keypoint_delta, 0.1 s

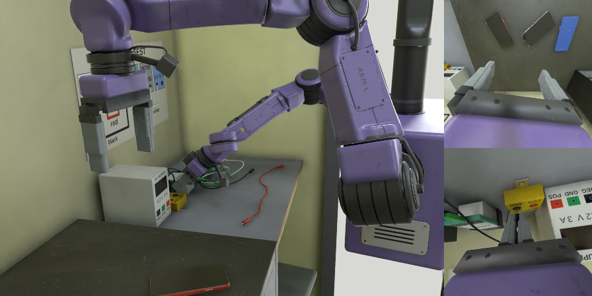R -155 449 1108, -70 69 22, -30 0 -96, 8. L -159 173 568, 0 100 0, -46 0 -89, 94. Base. Camera 512, -1 29 96, 100 5 0

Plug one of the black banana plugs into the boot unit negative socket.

R500504500497500492502500508 L500500500 B500500500
